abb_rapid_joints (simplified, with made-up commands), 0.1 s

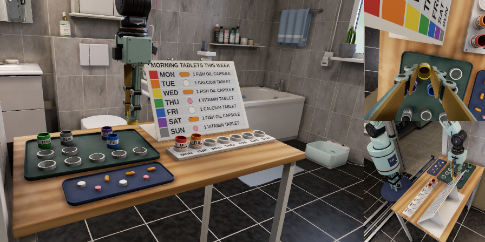R joints -3 48 93 0 38 -87, 876 46 108, 2 0 -100, -100 1 -2, 35. Torso joints 151. Camera 52 356 356, 81 -50 -30, -51 -86 6
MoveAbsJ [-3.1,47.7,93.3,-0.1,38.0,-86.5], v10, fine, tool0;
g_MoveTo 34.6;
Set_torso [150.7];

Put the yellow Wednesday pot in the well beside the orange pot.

MoveAbsJ [-1.2,44.8,99.2,0.1,36.2,-88.5], v300, fine, tool0;
g_MoveTo 26.0;
